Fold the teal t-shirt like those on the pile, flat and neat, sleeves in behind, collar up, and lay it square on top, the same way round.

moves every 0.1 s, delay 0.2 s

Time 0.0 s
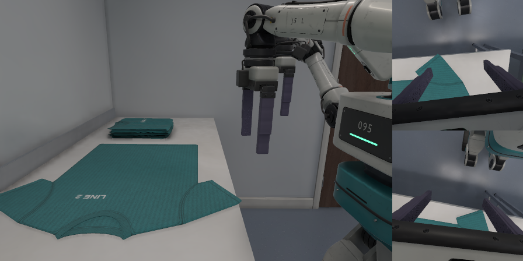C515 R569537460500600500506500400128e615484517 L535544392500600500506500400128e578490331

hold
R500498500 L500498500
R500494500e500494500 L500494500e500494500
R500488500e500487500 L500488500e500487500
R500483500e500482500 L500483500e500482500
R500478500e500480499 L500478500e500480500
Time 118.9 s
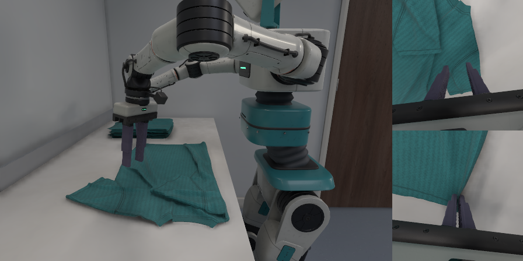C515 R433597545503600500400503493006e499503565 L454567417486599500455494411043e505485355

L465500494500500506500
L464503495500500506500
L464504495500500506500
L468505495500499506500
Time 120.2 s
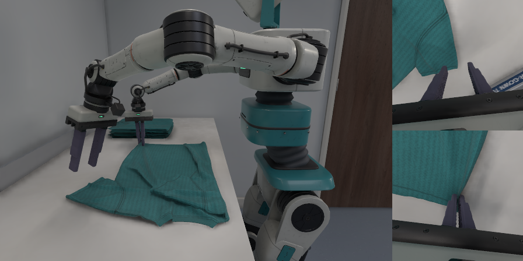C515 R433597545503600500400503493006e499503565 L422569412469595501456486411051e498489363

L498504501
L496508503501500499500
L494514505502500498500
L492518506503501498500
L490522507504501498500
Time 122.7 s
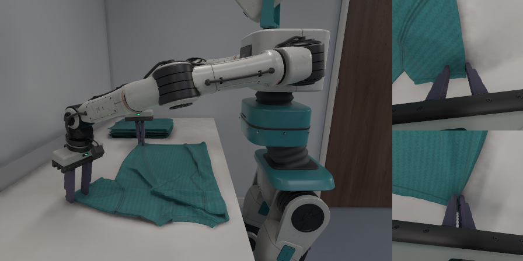C515 R433597545503600500400503493006e499503565 L412597420478596516453504412039e491509379

L501502503500500500493
L501502503
L502502502500500500494
L502502503
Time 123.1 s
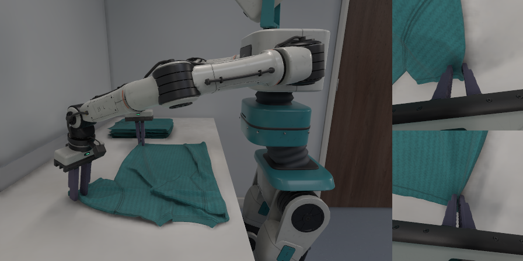C515 R433597545503600500400503493006e499503565 L412597421478596515454503411024e491509379

L501502502500500499494
L502502503
L502502503500500500496
hold
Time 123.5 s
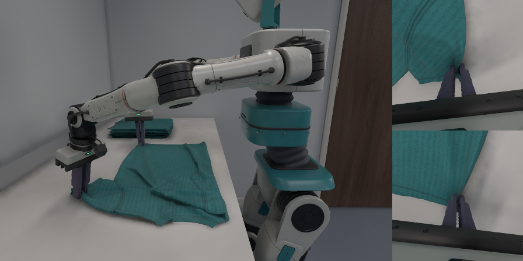C515 R433597545503600500400503493006e499503565 L413597422478596515454504411012e491509380

L501502502
hold
L501502502500500500495
hold
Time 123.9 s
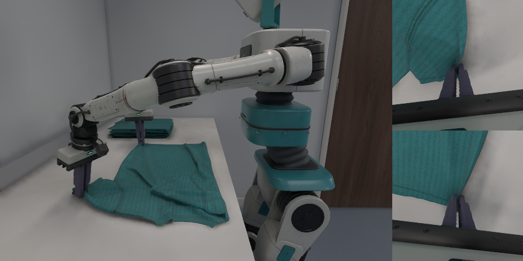C515 R433597545503600500400503493006e499503565 L413597423478596515454504411007e491509379

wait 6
L499501500
R499500501 L498500500499500501500
R498498501500500501500 L497498499499500502500
R497497500500500503495 L495496498500500503500
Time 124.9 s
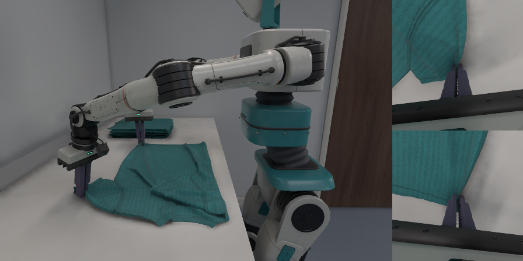C515 R433597545503600500400503493006e499503565 L413597423478596515454504411003e491509379

R496495500500500504500 L493494497501500504500
R494494500500500504500 L492493497501499504500
R493494499500500505500 L491494497501499505500
R492495500500500505500e503492504 L490495497501500505500
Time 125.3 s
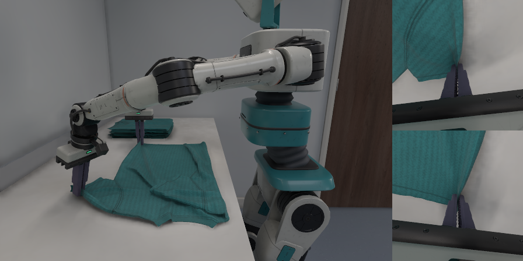C515 R431596546498600500400498493003e500502566 L411595422473595515454501411003e492508378

R492496500499500505500 L490496496502500505500
R491497499499500505500 L489497496502500505500
R491498499500500505500 L489498496502500504500
R490498499500500505500 L488498496502500504500
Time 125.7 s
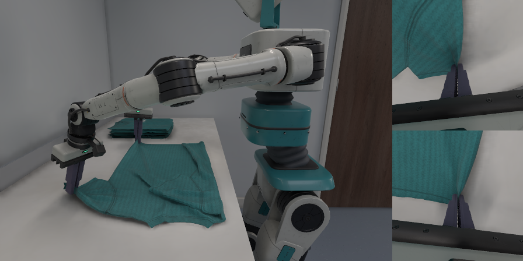C515 R428594545491600499401491493003e501500568 L406593421466593517454500411003e492507376

R491498499500500505500 L488499496502500505500
R491499499499500505500 L489499496502500505500
R492499499499500504500 L491499497502500504500
R494500500500500503500 L493499498501500503500
